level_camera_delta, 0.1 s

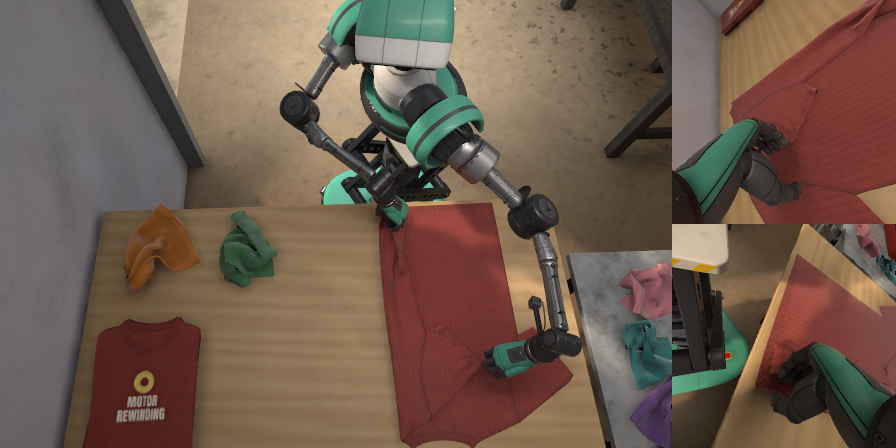R 153 1343 615, -33 94 6, 92 34 -20, 26, tips 15 26 124, 21 67 125, 4 68 125, -12 68 122, -28 70 109. L 442 1285 188, 24 97 5, 95 -25 20, 57, tips 15 -11 125, 21 -83 125, 3 -83 125, -12 -83 122, -28 -85 109. Base. Camera 2176, 0 92 40, 100 0 0

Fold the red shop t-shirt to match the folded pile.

R511500500500500502501t500501500i500500500m500500500r500500500l500500500 L500500500500500500501t500499500r500500500l500500500 B500500500
